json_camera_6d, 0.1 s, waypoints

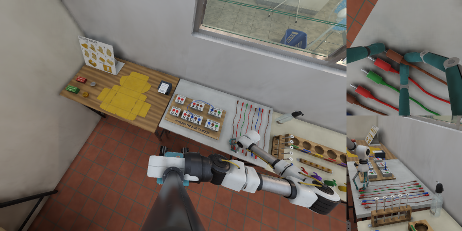R 525 262 1069, 0 40 92, 25 -89 39, 24, tips 0 -41 199, 6 3 200, -6 3 199. Base. Camera 1107, -1 -36 -93
{"arm": {"position": [0.525, 0.262, 1.069], "rotation": [-0.969, -0.227, 0.100, 0.248, -0.889, 0.385], "gripper": 0.024, "thumb": [0.000, -0.041, 0.199], "index": [0.006, 0.003, 0.200], "middle": [-0.006, 0.003, 0.199]}, "base": [0.000, 0.000, 0.000]}

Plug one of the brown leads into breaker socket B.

{"arm": {"position": [0.525, 0.261, 1.067], "rotation": [-0.969, -0.226, 0.100, 0.243, -0.799, 0.550], "gripper": 0.022, "thumb": [0.000, -0.041, 0.199], "index": [0.004, 0.003, 0.199], "middle": [-0.006, 0.003, 0.200]}, "base": [0.000, 0.001, 0.000]}
